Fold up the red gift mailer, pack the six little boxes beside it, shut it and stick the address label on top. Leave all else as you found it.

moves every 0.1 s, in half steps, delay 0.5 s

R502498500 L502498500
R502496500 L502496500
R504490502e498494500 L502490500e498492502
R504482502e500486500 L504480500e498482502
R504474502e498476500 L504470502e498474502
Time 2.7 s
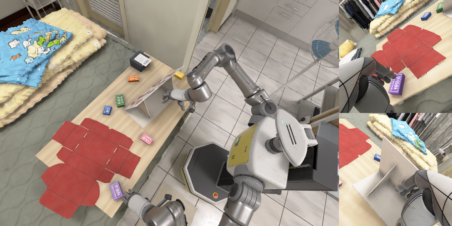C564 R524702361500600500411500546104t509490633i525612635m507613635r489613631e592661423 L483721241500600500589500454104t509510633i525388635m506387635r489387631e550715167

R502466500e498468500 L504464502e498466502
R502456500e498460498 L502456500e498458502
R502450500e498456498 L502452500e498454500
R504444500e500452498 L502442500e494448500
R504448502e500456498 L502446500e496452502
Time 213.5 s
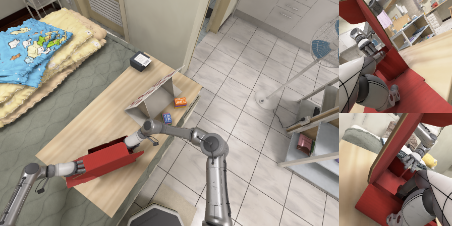C564 R464745306485598489411481459005t516538634i525559635m507559635r489547560e563665292 L397758276538592507411539476083t523432620i535336591m506330605r478337596e367691190

R506506494 L500512498488512496500i501501502
L502512500484516491500i501501502
R504508496 L502510500484514491500r499503505
L504508500490510496500i501500500r499503504
R504510498 Li499500499
Lt500501500
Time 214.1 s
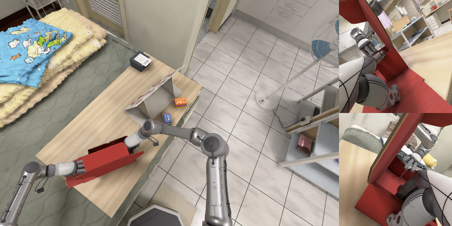C564 R464745306484598489410481460005t516538634i525559635m507559635r489547560e564665292 L397759276541591502411541478083t523432620i535336591m506330605r479336594e370693194

hold
Li499502503r498504506
Lr498502503
hold
R504508496496504498500 L502510498502492504500t500501501i500501502r497501501
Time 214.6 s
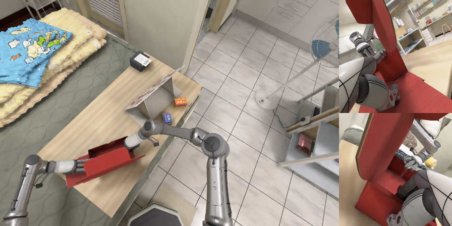C564 R464746306484598489410481460005t516538634i525559635m507559635r489547560e564665292 L397759276546589495412545482082t523432620i536336591m506330605r481336595e376694202

R504506494 L502510496508486504500
L500510494512482504500i500500501
R504508494 L500508494512482504500
R504510496 L502508496508488504500
L502506496502494502500
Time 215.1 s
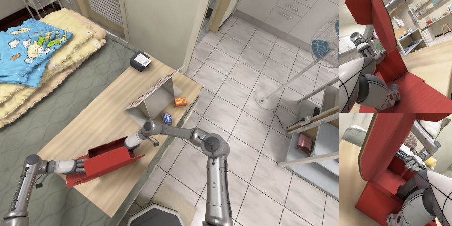C564 R464745306484598489410481460005t516538634i525559635m507559635r489547560e564665291 L398758276546589497413545482082t523431619i536337592m506330605r481337596e375695200

Lr499501501
hold
Lr498501501
Li500501502r498500500
Rt503513496i499496499
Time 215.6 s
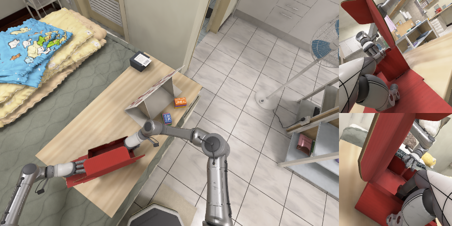C564 R464745306485598489410482461005t516537634i525559635m507559635r489547560e564664291 L397759276545589510414546476082t523431619i536336591m506330605r479338599e368695190

R504516496498502500500t503512497i499497499m499496499
R506522494t503511497m499497499
R506526494t503510497i500498499
R506532494t501509497
R506536494t501509497
R506540494t501508498
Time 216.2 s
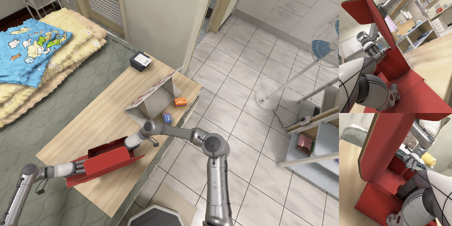C564 R464745306485598489410482461005t516537634i525559635m507559635r489547560e564664291 L397759276545589510414546476081t523430619i537336591m506330605r479339599e368695190

Rt501508498r500499501
R508542494t501509498m500498499 Lr499501501
Rt501509498
Rt501509498
Rt501509498 Lr498501501
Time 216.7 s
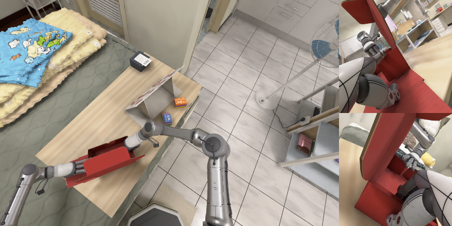C564 R464746306484598491410481461006t516537634i525559635m506559635r489547560e564665291 L397759276544589510414545476081t523431619i537336591m506330605r478338599e368695190

Rt501509498r500499502 Li501501502r498500500
R508536494t501507498r500499501
R508524494t500502500i500499500m500499500r500500501
R508512494t500499500i500501500m500501500
R506500494494500496500
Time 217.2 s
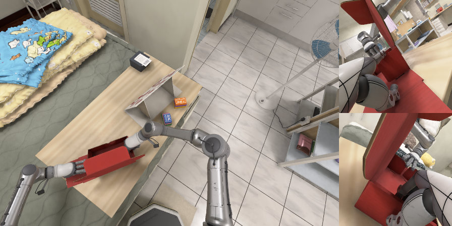C564 R464746306483598491410481461006t516536634i525559635m507558635r489547560e564666291 L397759276545589510414546476082t523431619i536336592m506330605r477339599e368695190

R506488494496500496500t500499500i500501500m500501500
R502482496498502494500t500499500i500501500m500501500 L502506498i500501502
R500474498502502492500t500497500i500503500m500503500r500500499
R500464498502500490500t499494499i500509499m500509499r500498502 Lt499504502
R500450498504500490500t499492500i500511500m500512500r500497506
R498438498504500490500t498490499i500512500m500513500r500497507
R498436498502500492500t499494500i500508501r500498507
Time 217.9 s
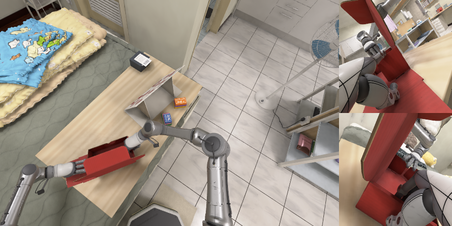C564 R465745305487599489409484462010t516535635i526561635m507561636r489547561e564663291 L397759276544589510414545476080t523429618i537336591m506330605r478338598e368695189

R498456498502500494500t500498500r500499505
hold
hold
hold
Rr500500501
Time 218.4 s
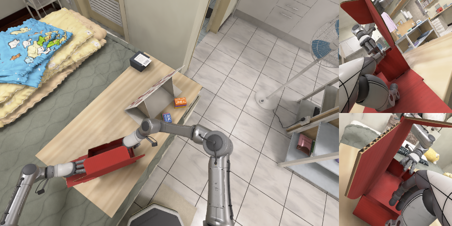C564 R465734305494600493408492462033t514525634i526574635m507575635r489544567e562649290 L397759276545589510414546476081t523430618i537336591m506330605r478338598e368695190

R502500498
R504500500 Lr498501501
hold
hold
hold
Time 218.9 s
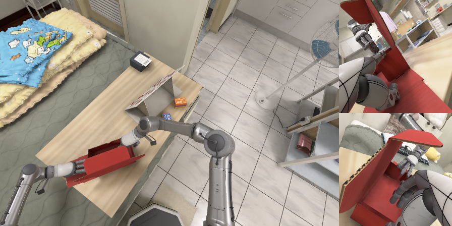C564 R465730305496600493408493462036t514525634i526576636m507577635r489543571e561647290 L397759276544589510414545476080t523430618i537336591m506330605r478338598e368695190

R460498491500500496500 L496456498500498504500e488470496
R423502481502500492500 L488406496498494506500r498501501e471438479
R405512477502500490500 L464378491500486512500r499500500e457412456
R419530479504502492500 L445386482499478520500e456408440
R452558486 L431386480499472526500e462406439
R484582493 L435398482499472524500
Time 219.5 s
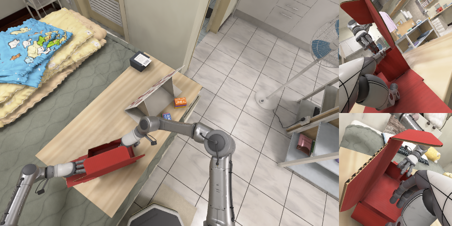C564 R465730305496600493408494462036t514525634i526576636m507577635r489543571e559647290 L397758276544589510414545476082t523431619i537336592m506330605r478339599e367693189

R502594498 L460434491502482514500
R504590498 L488476496
R502566500
R502542500
L502498498
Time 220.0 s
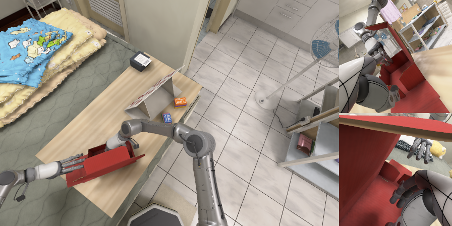C564 R446739301503600494407500462036t514525634i526576636m507577635r489543571e540653291 L384730273527595515414531460084t522433620i537337593m506330605r476340601e356669173

R506524500
Rm500501501
Rt500505499i500497499m500499500r500500499
Rt501510498i499495499m500497499r500500497
Rt501512498i499494499m500496499 Lt498507505i496505509m500507508r500501502
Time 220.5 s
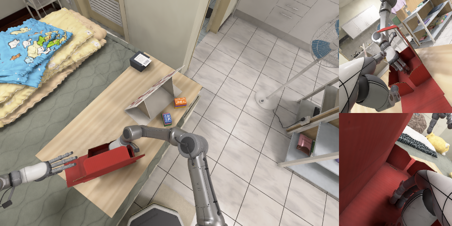C564 R446753301502600495407500463036t514524634i526576635m507576634r489543572e538662291 L380725272523596517415528456084t522433620i537337593m506330605r476340600e355668171

Rt501512499r500500497 Lt494528514i489516521m498548530r502523522
Rt501511498r500500497 Lt490550516i484532532m498599518r508576530
Rt501511498r500500497 Lt489561508i486540530m501609469r512607496
Rt500510499m500499501r500501497 Lt492550500i490530519m503570447r511587448
Rt500509499r500501497 Li496519508m502523461r506540443
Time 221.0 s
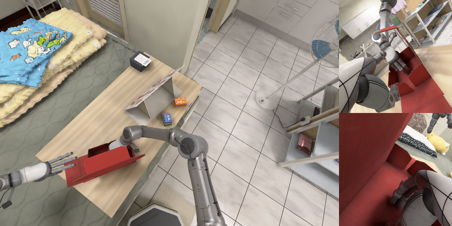C564 R446753301502600495407500463034t514524633i525574635m507575634r489543570e538662291 L380725273523596517415528456083t522433620i537337593m506330605r476340601e355668172

Rt500509499m500499500r500501497 Lt498513497m501503486r501506469
Rt500509499r500501497 Lm500500495r500500492
Rt500509498
R502522496t500509498r500501498 Lm500500499
Rt500505499i500501500m500501500r500501498
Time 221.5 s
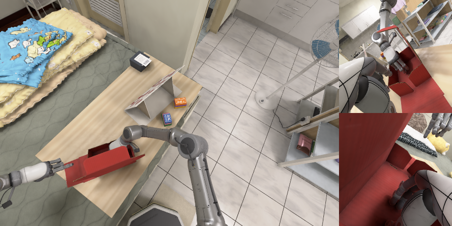C564 R446753302502600495407500462028t515528633i525572634m507572634r489544565e538662291 L380725273523596517415528456069t510502635i517382632m506452588r489456588e355668172

Rt500503500i500502501m500502501r500501499
Rt500502501i500503501m500503502r500500501
Rt500501501r500499503
Rr500499504 L502502502498500502500t501495501i500507502
Rt499500500i501504500m500504501r500499504 L510510512494500504500t501492501i499511501
Rt500499500r500499503 L515520525492502506500t502489501i500513501
Ri501504501r500499503 L519524531490504506500t502489500i500511499
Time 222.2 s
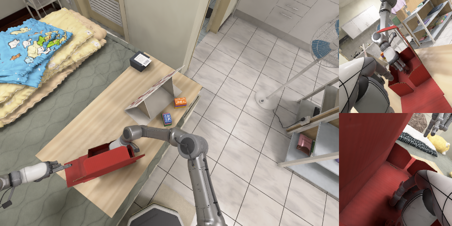C564 R446753302502600495407501463027t515528633i525571634m507572633r489546560e538662291 L380725273523596517415528456073t509510633i517388634m507453580r489457572e355668172

R504522496498498502500t499499501 L521526529490504506500t502489499i500510496e520502553
Rr500500502 L521526527490504506500t502490495i500510493
Rt500498501m500504502r500500502 L519524529492504508500t503490492i500510490
L519524529492504508500t502491490i500509492
L519526527492502508500t502493493i500504495
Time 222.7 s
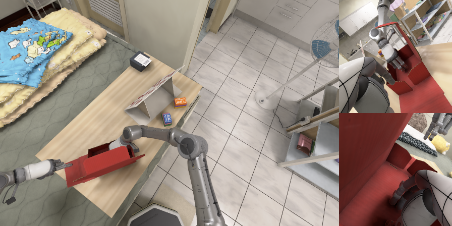C564 R446753302503600496407501463028t515528633i525573634m507572633r489544566e538662291 L382728276520597512413523456054t511498634i517403635m507453580r489457572e358669178

Rr500500501 L521526527492502506500t501497497i500503499
L523526523492502506500t500499499
L525528517494502504500i500501500
L526530513t500498499
L526530509t499499501i500502499
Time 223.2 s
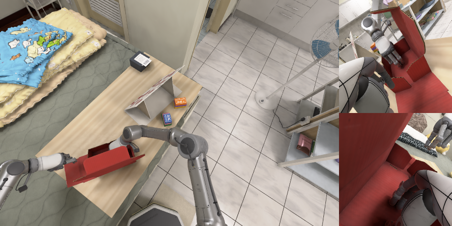C564 R446753302502600495407500462029t515528633i525572634m507573634r489544569e538662291 L387735283515599503411515457030t514482624i517419624m507453580r489457572e363670190

L530528505t500495501i501506499m500500498r500500498
L542516503t500501500i500500501m500500499r500500499e508500514
L552506506t500497498i500502499e508498514
L552498512t500500499i499496501m500500501r500500501e510498514
L545500516i499496500e515506525
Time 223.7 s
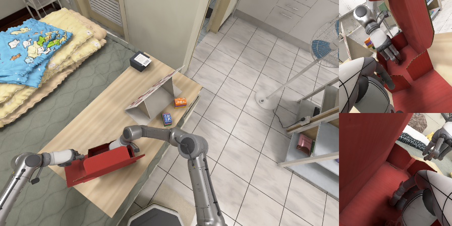C564 R446753302502600495407500462029t515528633i525573635m507573634r489544570e538662291 L393743287513599498410511458028t515480622i517420623m507453580r489457572e368674197

L539498525t500501500e521502529
L535500531i500497500
L527500537500500500500
L521500539
L513500536
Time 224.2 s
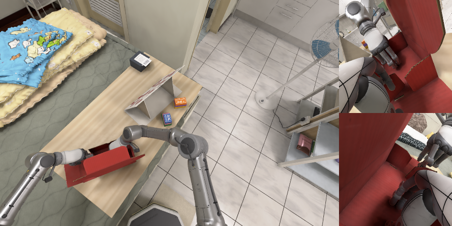C564 R446753302502600495407500462029t515528633i525573635m507573634r489544570e538662291 L404745289512599499410511458025t515478622i517421623m507453580r489457571e369674199

L507500532
L501500522i499500500
L500500512i499501500
hold
L498502500
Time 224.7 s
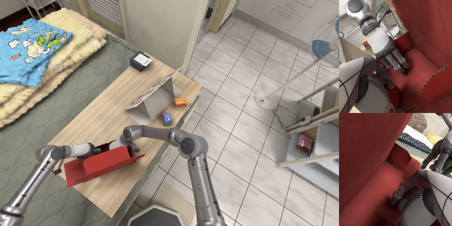C564 R446753302502600495407500462029t515528633i525573635m507573634r489544570e538662291 L411745298513599498410511458027t515479622i517418623m507453580r489457571e376675208

L498502486
L495502470i500501500
L488502456
L478500449e465492461
L466500453e471488467
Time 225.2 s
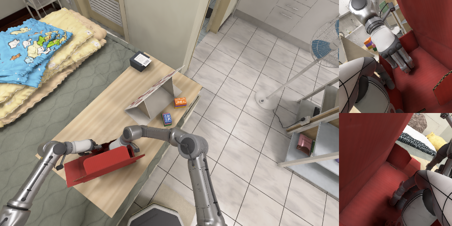C564 R446753302502600495407500462029t515528633i525573635m507573634r489544570e538662291 L411744301513599499410511458027t515479622i516419623m507453580r489457571e379676210

L451500460e477494471
L431500468500500498500
L413500469504498496500
L407502459510496492500
L410504447516494489500e463520427
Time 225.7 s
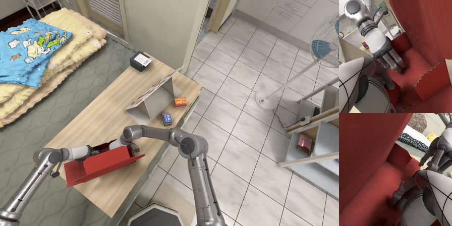C564 R446753302502600495407500462029t515528633i525573635m507573634r489544570e538662291 L407745291512599499410511458026t515479622i517420623m507453580r489457571e370673201

L412502441520492487500e463518423
L422500447520492489500
L453502466514494492500
L484502487
hold
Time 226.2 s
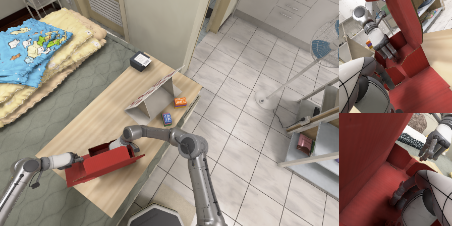C564 R446753302502600495407500462029t515528633i525573635m507573634r489544570e538662291 L386745281517598506412518457026t515479622i517420623m507453580r489457571e362676187

hold
hold
L502504502
L502530502
L502556502
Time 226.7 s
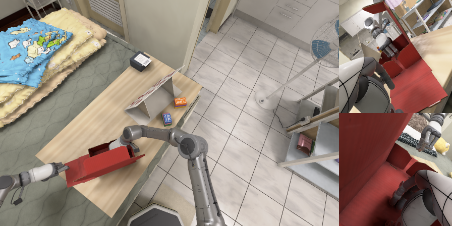C564 R446753302502600495407500462029t515528633i525572635m507572634r489544570e538662291 L376745274522596518415528455026t515479622i517420623m507453580r489457571e358679176

L502560500
L504542500
L506522502
L510510504e506502512
L516508507t500500501
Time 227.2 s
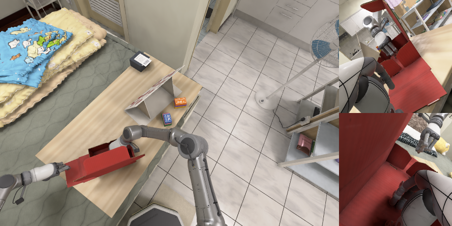C564 R446753302502600495407500462029t515528633i525572635m507572634r489544570e538662291 L376750274522596517415528455026t515479622i517420623m507453580r489457571e359682177

L520508507
L520506507t500499502
L518504507
L514496504
L510488502
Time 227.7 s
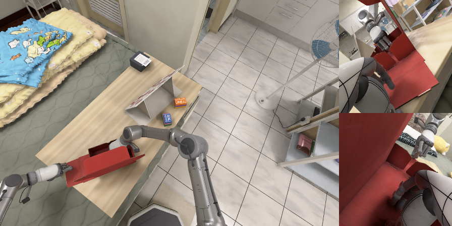C564 R446753302502600495407500462029t515528633i525572635m507572634r489544570e538662291 L377755275521596517415527455027t515480621i517420623m507453580r489457571e360684179

L508478502t500497501
L510468502t501496500
L514462504t501495499
L520456509t501493499e498476508
L530452511e498472508
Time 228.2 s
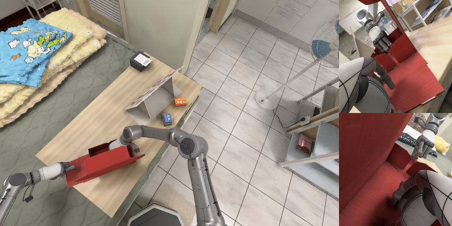C564 R446753302502600495407500462029t515527633i525572635m507572634r489544570e538662291 L380755276521596517415527455029t514482623i517420623m507453580r489457571e360684179

L539452515t502490498e500474510
L549460520t502489498e503480516
L557470522t502487498
L559488522t502487499
L555502520t502488500
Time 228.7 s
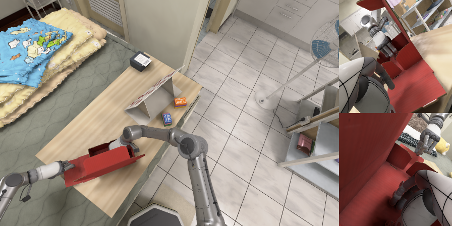C564 R446753301502600495407500462029t515527633i525572634m507572634r489544570e538662291 L382745277521596517415527455032t514485624i517420623m507453580r489457571e358678178

L536512511
Lt500500502
Lt499505503
L502506498t498509503
Lt498511504
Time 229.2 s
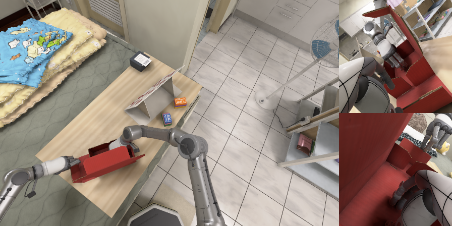C564 R446753302502600495407500462029t515528633i525573635m507573634r489544570e538662291 L394737282521596517415527455018t516471620i517420623m507453580r489457571e359674182

Lt498513504
Lt497513504
Lt497514504
Lt497514504
Lt497514504
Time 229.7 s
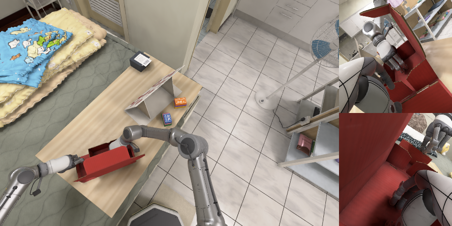C564 R446753302502600495407500462029t515528633i525573635m507573634r489544570e538663291 L396738283522596517415527456017t517469620i517420623m507453580r489457571e360674182

Lt498513504
Lt498512504
hold
Lt498510504
hold
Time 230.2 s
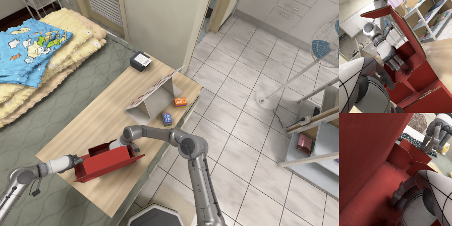C564 R446753302502600495407500462029t515528633i525573635m507573634r489544570e538663291 L396737282521596517415527455024t515477621i517420623m507453580r489457571e359674182

L496516498
L472504487502502494500
L445496476504502488500e491512474
L425506469506500486500t499504502
L423522467506500486500t501495499
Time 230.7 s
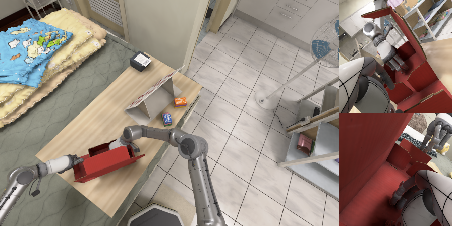C564 R446753302502600495407500462029t515528633i525573635m507573634r489544570e538663291 L396736282521596517415527455027t515480622i517420623m507453580r489457571e359673182

L443552474504500490500t502492497
L469572485502500494500t502492497
L488554496
L498522500
L502500500500500500500
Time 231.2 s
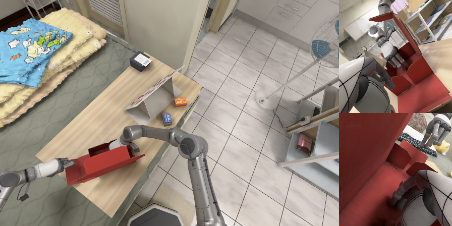C564 R446753302502600495407500462029t515528633i525573635m507573634r489544570e538663291 L382738277528594520417534457034t513487625i517420623m507453580r489457571e357677176

hold
L504502500t500501500i500502500
L524512507t500498500i500505500e506502510
L544520512i501505500e508506512
L546506510t501496500i501505500e504500508
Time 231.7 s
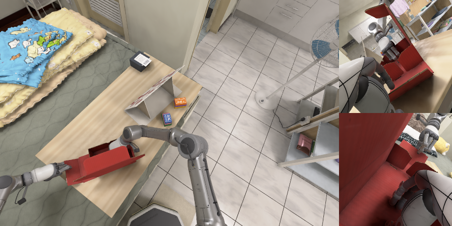C564 R446753302502600495407500462029t515528633i525572635m507573634r489544570e538662291 L378748275531593521418537457026t515479622i517420623m507453580r489457571e359685176

L534490503498498504500t501496500i501505500
L522480501496498506500t501496500i501505500
L516480499496500508500t501496500i500505500
L516482499496500510500t501496500i500505500
L518482501496500512500t501495500i500505500
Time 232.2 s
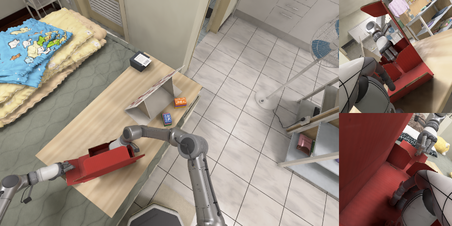C564 R446753302502600495407500462029t515528633i525572635m507572634r489544570e538662291 L385750276531593521418537457022t515477622i518425623m507453580r489457571e359685177

L518484505494500514500t500501500i501505500
L516488507492500514500i501505500
L516490507492500514500i501505500
L514492506494502512500i500505500
L506494504496508512500i500505500
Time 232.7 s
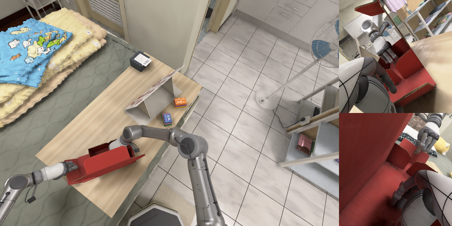C564 R446753302502600495407500462029t515528633i525572635m507572634r489544570e538662291 L389745276524595518416529455012t516471622i518433624m507453580r489457571e358678176

L500496504498516512500i500505500e511488528
L500496504t500499500i500501500
L502496504500506504500t500492498i501505496m500500499r500500499
Lt501483495i503513491m500500497r500500497
L502494502t502475492i504520486m500500496
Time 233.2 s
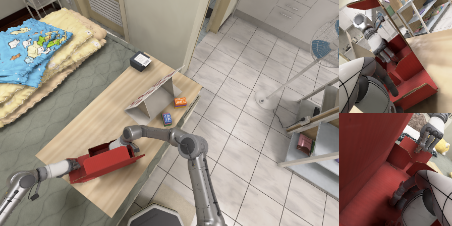C564 R446753302502600495407500462029t515528633i525572635m507572634r489544570e538662291 L392743277513598512412517456011t516474622i519440624m507453580r489457571e359673180

L504488502t502479493i504517489m500500496r500500497
L508480502500500502500t502479493i504517490m500500497r500500497
L514470504498500504500t502479492i504518489m500500497r500500497
L522458509498500506500t502476490i504520486m500500497r500500497
L532450513498500506500t503475489i505521484m500500497r500499497
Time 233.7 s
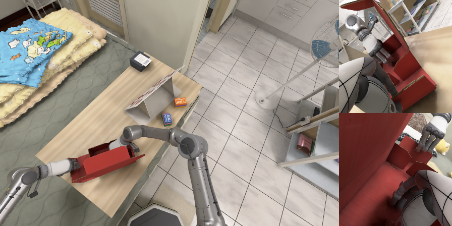C564 R446753302502600495407500462029t515528633i525572635m507572634r489544570e538662291 L391742277510599511409514461000t517464620i521449619m507453577r489457569e360671182

L539448515498500506500t503474489m500500497r500499497e511460524
L549450522498500506500t503474488m500500497r500499497
L559456524496500508500t503474488i505521483m500499497
L567466528496500508500t503474488r500499498
L567478528498500508500t503474488m500499498
